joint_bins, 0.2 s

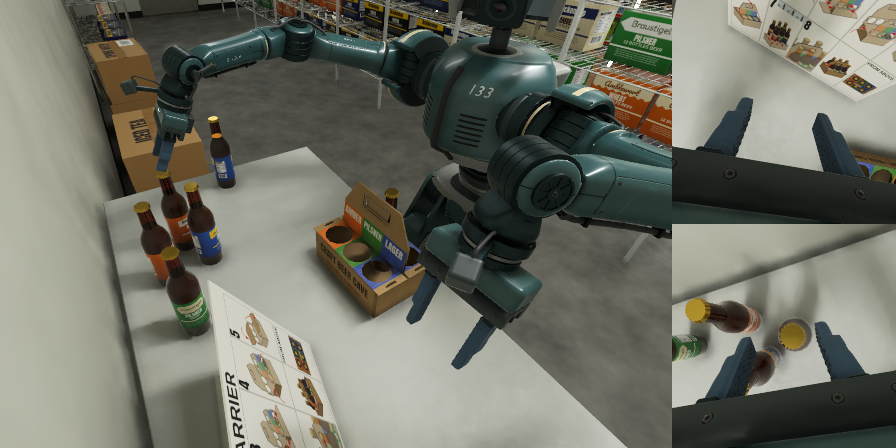R joints 105 29 -108 52 -85 66 27, 704 -281 1068, 46 -3 -89, -7 -100 0, 60. L joints 125 66 -109 94 -85 86 33, 506 392 1121, 32 2 -95, 11 -99 2, 61. Torso joints 402. Base. Camera 740 544 1507, -39 -65 -65, -86 51 1

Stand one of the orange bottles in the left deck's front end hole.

126 126 129 121 130 128 123 140 128 128 128 128 128 128 128 142 128 128 128 128
